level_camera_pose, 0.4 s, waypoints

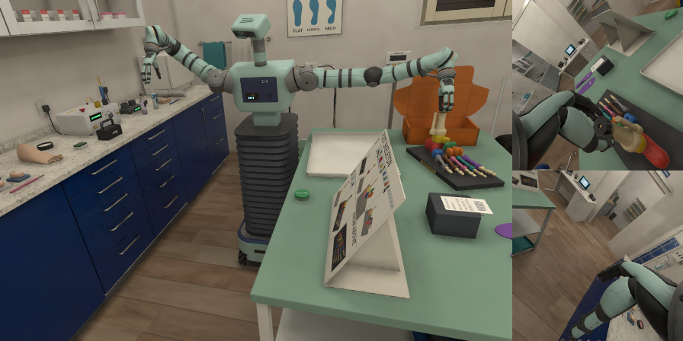R -473 204 1425, 0 100 0, -27 0 -96, 81, tips 13 -10 103, 18 89 104, 3 90 105. L 727 380 1240, 1 100 0, 14 0 99, 36, tips 13 -15 104, 18 -63 105, 3 -63 105. Base. Camera 600, -3 44 90, 100 8 0
R382551606500600500473500404081t500500500i500500500m500500500 L682595560501600500514500599036t500500500i500500500m500500500 B500500500

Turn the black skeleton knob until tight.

L682595560500600500470500596036
